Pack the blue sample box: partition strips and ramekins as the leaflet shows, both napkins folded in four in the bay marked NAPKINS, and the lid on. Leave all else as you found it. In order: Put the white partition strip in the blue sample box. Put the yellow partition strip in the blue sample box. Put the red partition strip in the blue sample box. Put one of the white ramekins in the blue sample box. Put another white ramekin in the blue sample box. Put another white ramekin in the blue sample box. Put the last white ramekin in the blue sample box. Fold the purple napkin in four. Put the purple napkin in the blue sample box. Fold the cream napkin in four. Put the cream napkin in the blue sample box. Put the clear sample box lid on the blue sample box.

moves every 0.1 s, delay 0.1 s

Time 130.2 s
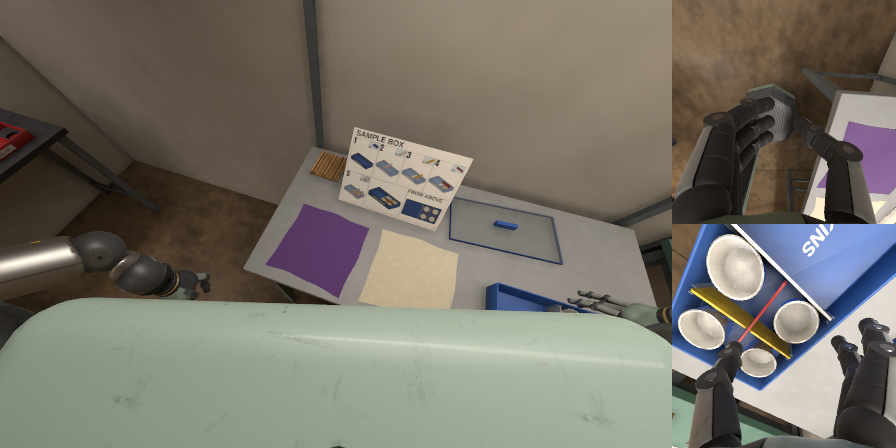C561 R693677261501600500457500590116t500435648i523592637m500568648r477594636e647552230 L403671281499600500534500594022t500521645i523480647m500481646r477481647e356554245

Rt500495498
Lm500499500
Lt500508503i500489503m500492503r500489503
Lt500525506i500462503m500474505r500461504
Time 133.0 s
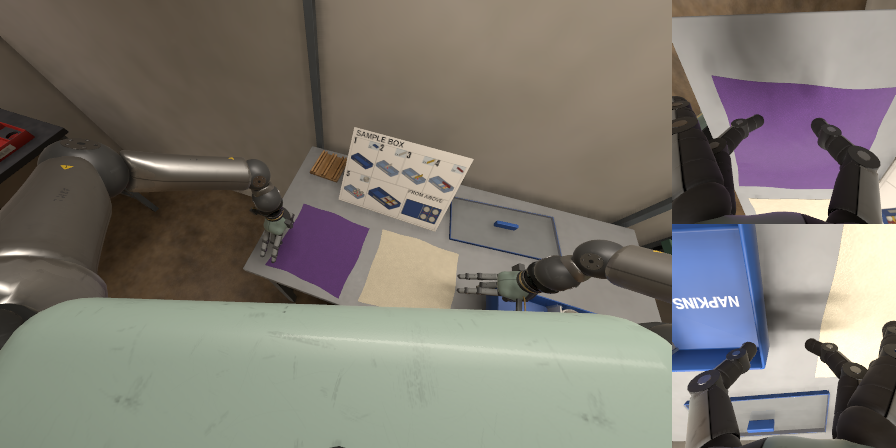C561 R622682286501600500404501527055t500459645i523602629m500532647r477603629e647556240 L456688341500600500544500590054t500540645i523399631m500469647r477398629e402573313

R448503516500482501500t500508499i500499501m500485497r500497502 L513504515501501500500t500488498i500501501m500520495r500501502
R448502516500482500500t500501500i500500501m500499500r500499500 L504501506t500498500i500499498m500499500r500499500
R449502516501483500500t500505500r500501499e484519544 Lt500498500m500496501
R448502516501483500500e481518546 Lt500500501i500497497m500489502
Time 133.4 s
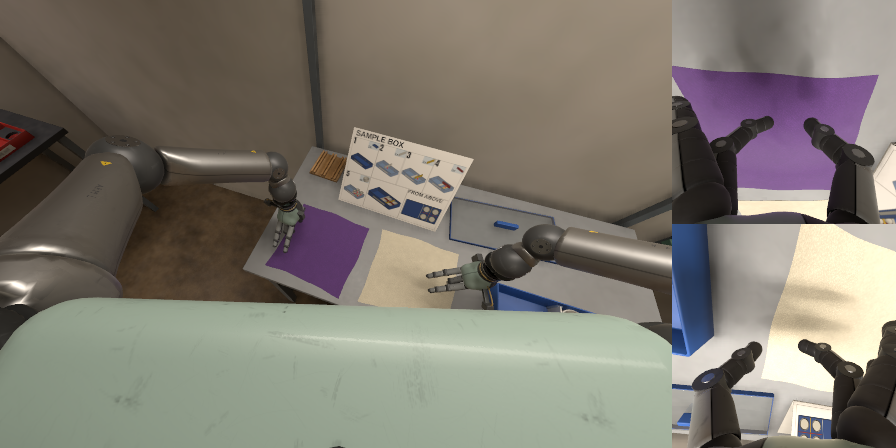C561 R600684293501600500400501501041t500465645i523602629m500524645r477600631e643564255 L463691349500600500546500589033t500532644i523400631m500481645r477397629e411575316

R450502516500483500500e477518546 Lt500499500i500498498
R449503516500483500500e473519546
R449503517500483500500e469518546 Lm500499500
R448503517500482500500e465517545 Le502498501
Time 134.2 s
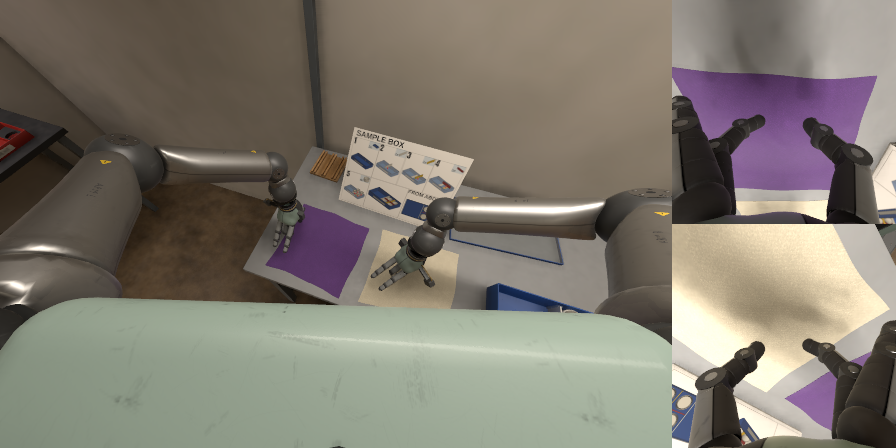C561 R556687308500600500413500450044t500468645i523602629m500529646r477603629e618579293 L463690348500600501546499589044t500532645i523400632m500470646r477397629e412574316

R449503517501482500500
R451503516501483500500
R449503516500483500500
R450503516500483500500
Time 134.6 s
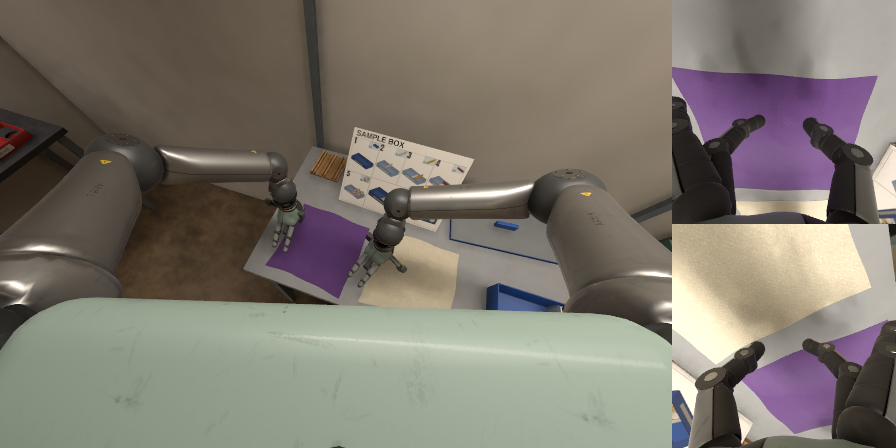C561 R534689316500600500429501429044t500468645i523602629m500529646r477603629e598583306 L463690348500600501546499589044t500532645i523398629m500470646r477397629e412574316

R451502515500483500500
R459502513501486500500
R470501510501489500500
R482500506500493500500e478497505
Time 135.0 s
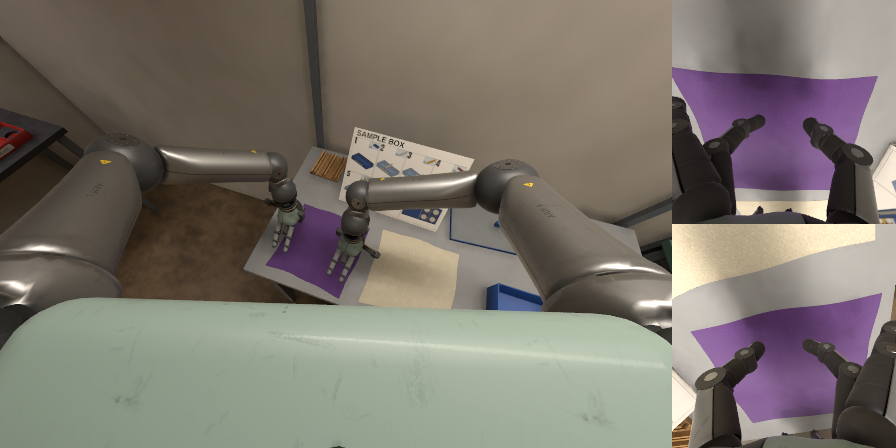C561 R514690323501600500448500415044t500468645i523602629m500529646r477603629e578585312 L463690348500600501546499589044t500532645i523398629m500470646r477397629e413574316

R490500502500496501500e488497503
R496500501
hold
hold
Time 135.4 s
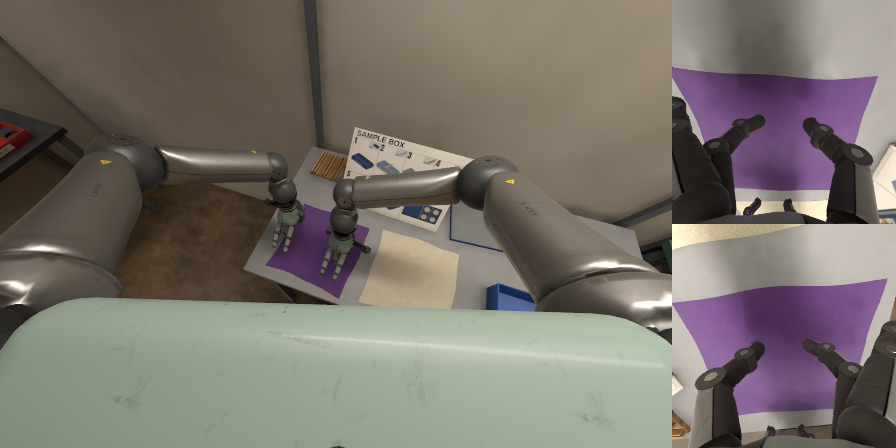C561 R508691325500600500455500411044t500468645i523602629m500529646r477603629e571584314 L463691348500600501546499589044t500532645i523398629m500470646r477397629e412574316

hold
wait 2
R502499499
hold
R502499499
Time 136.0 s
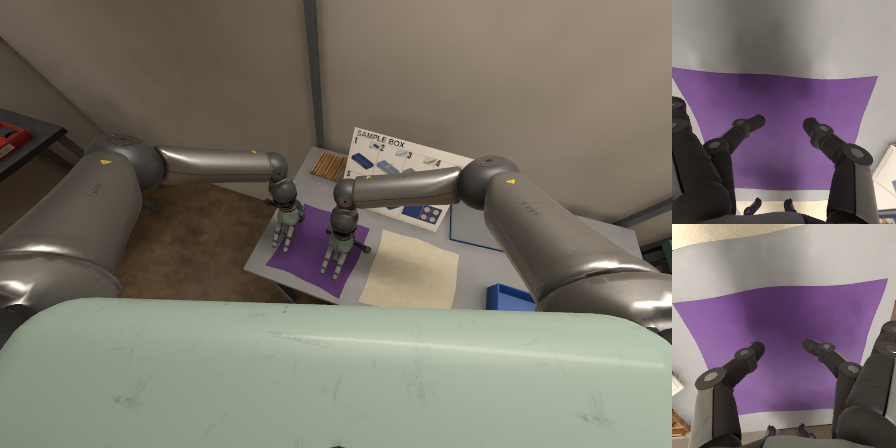C561 R508690325500600500454500411044t500468645i523602629m500529646r477603629e572584314 L463691348500600501546499589044t500532645i523398629m500470646r477397629e412574316

R501499498
hold
R501501499 L500501498
R502508498500501500500 L499509497
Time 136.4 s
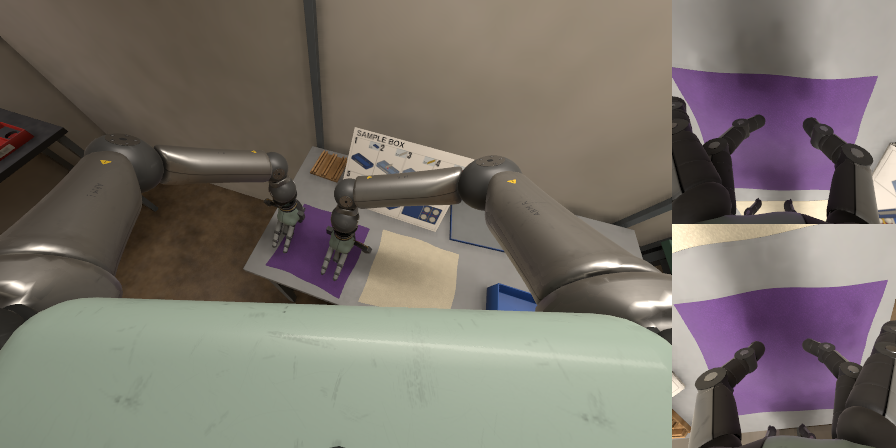C561 R508690325500600500454500411044t500468645i523602629m500529646r477603629e572584314 L463691348500600501546499589044t500532645i523398629m500470646r477397629e412574316

R504517497 L498517496500500499500
R505521497501501500500 L497521495
R505521497501502499500 L496522495
R503516498 L498517496500500500500
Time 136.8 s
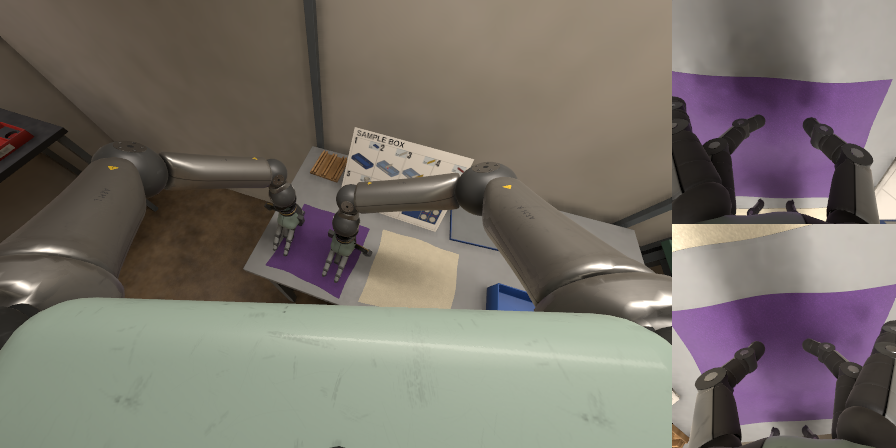C561 R510697324500600500453501412044t500468645i523602629m500529646r477603629e572587312 L462697347501600501546499589044t500532645i523398629m500470646r477397629e413578315

R502511498500500500500 L500511498
R501508499 L500508499
R501507499 L501507499
R501504499 L501504499
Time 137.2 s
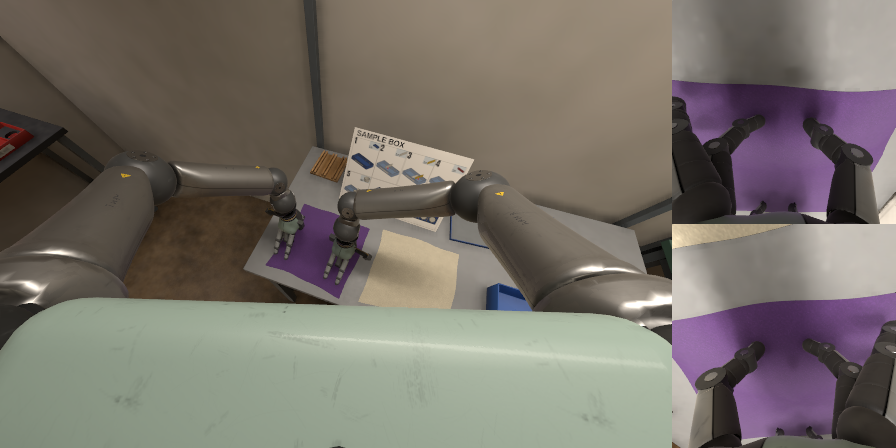C561 R511703324501600501452501412043t500468645i523602629m500529646r477603629e571591311 L462703346501600500546499589044t500532645i523398629m500470646r477397629e415582314

Rm500501501 L501504499
hold
Rm500502502 Lm500499502
hold
R501503499
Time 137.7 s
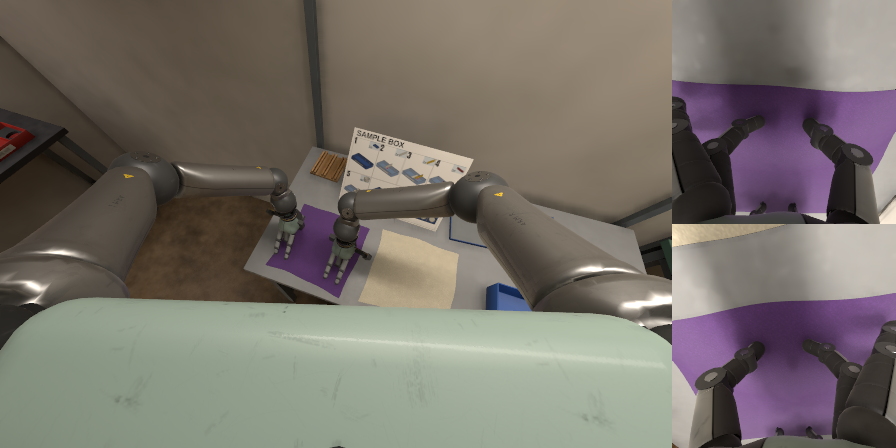C561 R510703325501600501452501412043t500468645i523602629m500529646r477603629e570591312 L462703347500600500546500589044t500531645i523398629m500470646r477397629e415582315

Rt500502500m500500501 L501503499t500499501m500500502
R501502499t500505500m500496501 Lt500496500m500503501
Lt500495500m500504501
Rt500505500 L500503498t500495500
Rt500505500m500496501 Lt500495500m500504501
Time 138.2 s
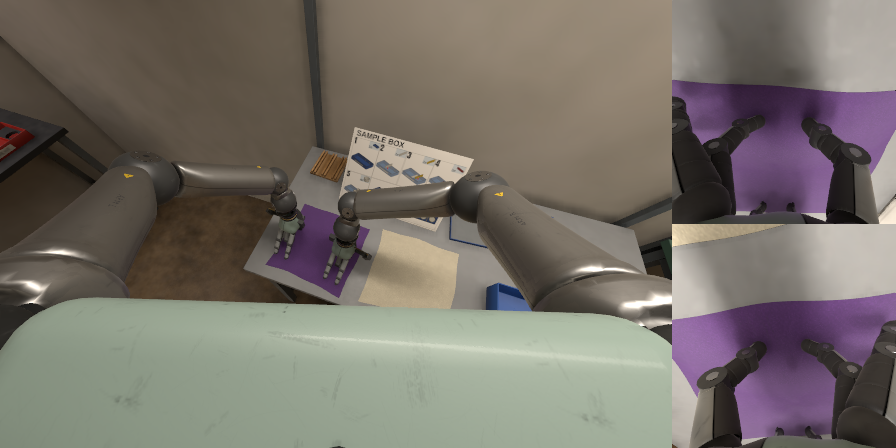C561 R510703325500600500452500412038t500471645i523602629m500527646r477603629e570591311 L462703347500600500546500589041t500529645i523398629m500471646r477397629e416582315

Rt500505500m500496501 Lt500495500m500504501
Rt500505500m500496501 Lt500495500m500504501
Rt500505500m500496500 Lt500495500m500504501
Rt500505500m500496500 Lt500495500m500504501
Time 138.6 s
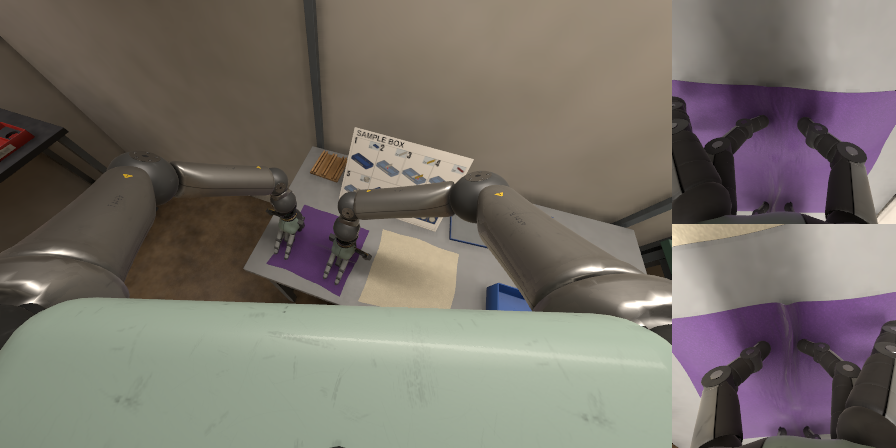C561 R510703325500600500452501412029t500476645i523602629m500523646r477603629e570591311 L462703347501600500546500589032t500525645i523398629m500475646r477397629e415582315

Rt500505500m500496501 Lt500495500m500504501
Rt500505500m500496501 Lt500495500m500504501
Rt500505500m500496501 Lt500495500m500504501
Rt500505500m500496501 Lt500495500m500504501
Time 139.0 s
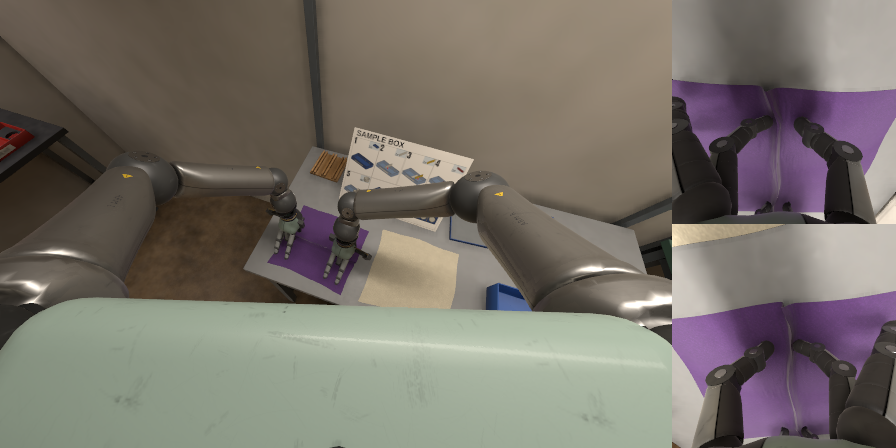C561 R510703325501600501452501412020t500480645i523602629m500518646r477603629e570591311 L462703347501600501546499589023t500520645i523398629m500480646r477397629e415582315

R501503499t500505500m500496500 Lt500495500m500504501
Rt500505500m500496500 Lt500495500m500504501
Rt500505500m500496501 Lt500495500m500504501
Rt500505500m500496501 Lt500494500m500504501
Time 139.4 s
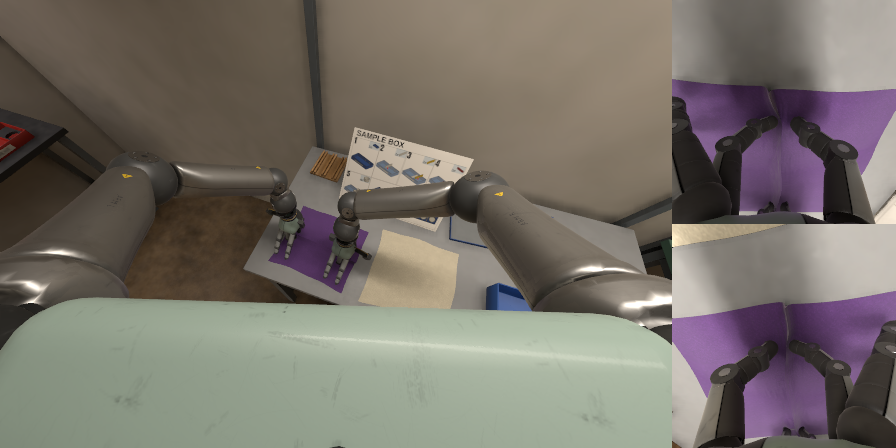C561 R510703325501600501452501412011t500484645i523602629m500513646r477603629e570591311 L462703347501600501546499589013t500516645i523398629m500486646r477397629e415582315

Rt500506500m500495500 Lt500494500m500504501
Rt500506500m500495500 Lt500494499m500505500
Rt500506500m500495500 Lt500494500m500505500
Rt500506500m500495500 Lt500494500m500501500
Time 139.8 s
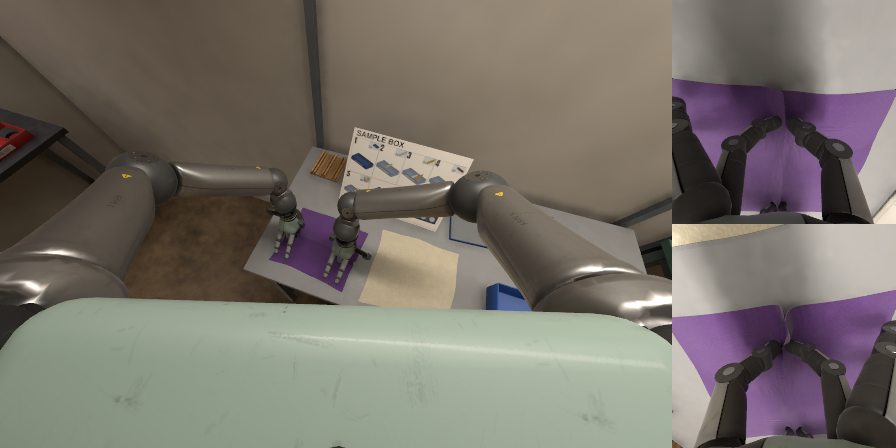C561 R510703325501600501452502412003t500488645i523602629m500509647r477603629e570591311 L462703347501600501546499589003t500512645i523398629m500491647r477397629e415582315

Rt500503499m500497499 Lt500496498m500505498r500501501
Rt500509496i500499501m500488495r500497503 Lt500489495i500504504m500516493r500503503
Rt500515492i500496504m500479489r500494505 Lt500484492i500506505m500524488r500506505
Rt500519491i500493506m500474486r500494505 Lt500483492i500506505m500526487r500508506
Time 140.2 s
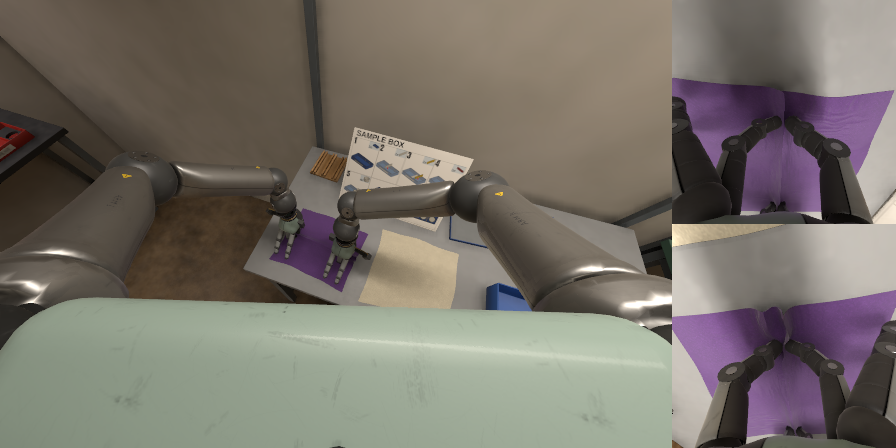C561 R510702325501600501452501412001t500490646i523602630m500508647r477603629e570591311 L462703347501600501546499589002t500510645i523398630m500491647r477398630e415582315

Ri500493506r500494505 Li500506505r500506505
Rt500517492i500493505r500494505 Li500506505r500506505
Ri500493505r500494505 Li500507505r500507505
Rr500493505 Lr500506504
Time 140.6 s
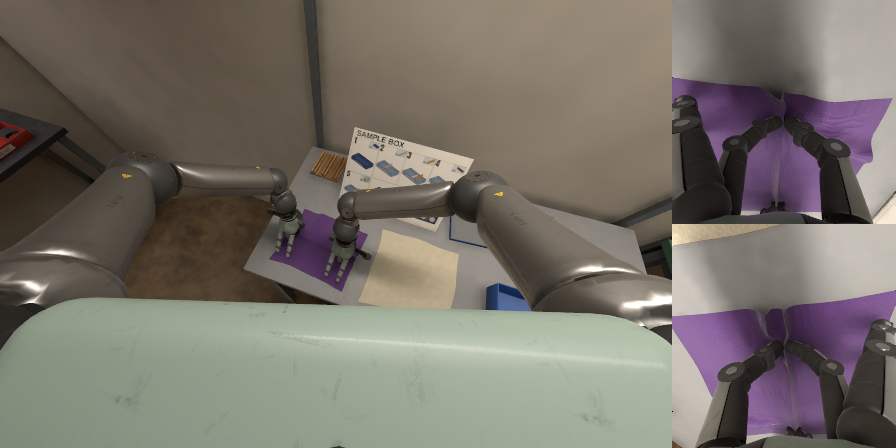C561 R510703325501600501452501412000t500491645i523594636m500508647r477595635e570591311 L462703347501600501546499589000t500509645i523405636m500491646r477405636e415582315

R502501498i500494504 L500502499
R502493500i500495503 L501493501i500504503r500504502
R503482504r500497502 L502483503i500505503r500504502
R505473508i500497502 L504474507i500503502r500505503
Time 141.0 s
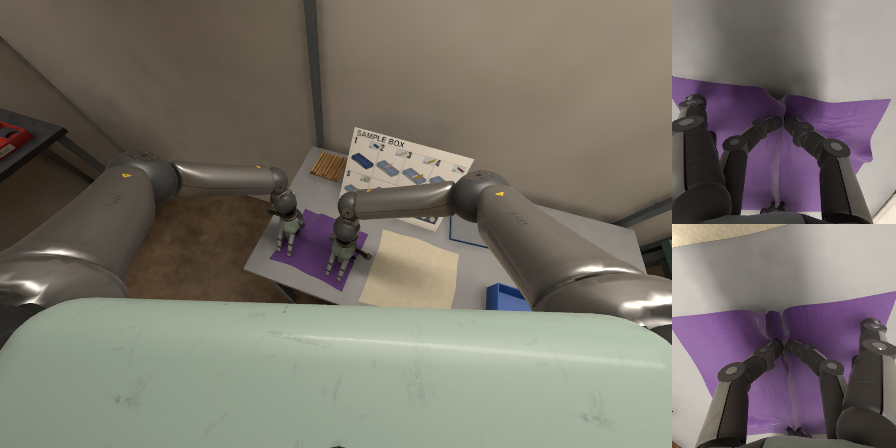C561 R511702325501600501452501412000t500491645i523587641m500508647r477589640e571590311 L462702347501600500546499589000t500508645i523411640m500492647r477412640e415581315

R506468510i500497502 L507468510i500501500r500505502
R508464514i500498501 L509463514i500501500r500504502
R511460518i500500499 L511459519r500503501
R512459521i500500499e510471509 L512457520i500503502r500504502
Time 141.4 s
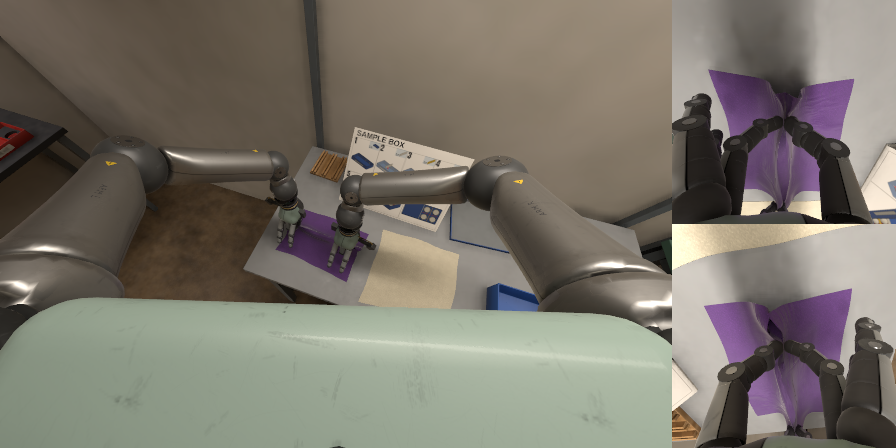C561 R513688329501600501452501412000t500491645i523584643m500508647r477587641e576583314 L465689352501600501546499589000t500508645i523415642m500492647r477419644e414574317

R513458522i500498501 L512457521i500504502e512475510
R512458521i500495502e507466508 L512458520
R510463518e504466507 L510463518i500501500
R504486505 L504486506i500502500
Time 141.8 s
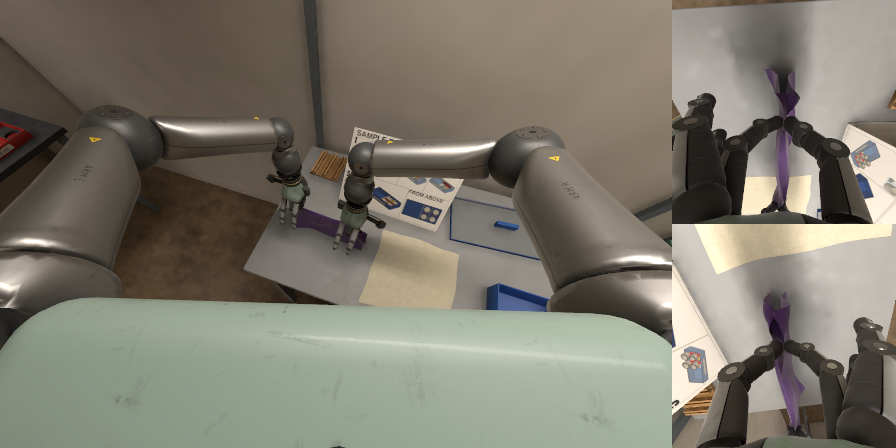C561 R518670339500600501452501412000t500491645i523582643m500508647r477587642e580569317 L470671361501600501545499589000t500508645i523419644m500492647r477422645e417563320

R497513491i500498501 L496512492i500502501
R491529480 L490528481i500503501
R487531476 L487531476
R485530472 L485531471
